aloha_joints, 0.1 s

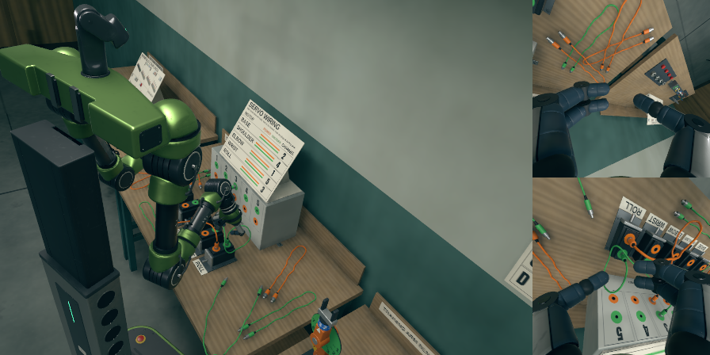R joints -13 -15 127 -30 -102 -90, 391 -176 236, 15 22 -96, -17 97 20, 30, tips 0 -24 130, 12 23 131, -12 23 131. L joints 6 13 104 -62 -97 -88, 572 421 344, 33 41 -85, -37 88 29, 30, tips 0 24 129, 12 -23 131, -12 -23 131. Torso joints 824. Base. Camera -517 -889 1359, 69 43 -59, 59 -80 11
[0.102, 0.233, 1.817, -1.088, -1.690, -1.527, 0.24, 0.000, 0.024, 0.129, 0.012, -0.023, 0.131, -0.012, -0.023, 0.131, -0.235, -0.264, 2.212, -0.524, -1.786, -1.578, 0.24, 0.000, -0.024, 0.130, 0.012, 0.023, 0.131, -0.012, 0.023, 0.131, 0.824, 0.000, 0.000, 0.000]

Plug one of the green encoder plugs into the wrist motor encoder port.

[0.102, 0.234, 1.814, -1.089, -1.690, -1.526, 0.24, 0.000, 0.024, 0.129, 0.012, -0.023, 0.131, -0.012, -0.023, 0.131, -0.233, -0.423, 2.207, -0.627, -1.630, -1.634, 0.24, 0.000, -0.024, 0.130, 0.012, 0.024, 0.131, -0.012, 0.023, 0.131, 0.824, 0.000, 0.000, 0.000]
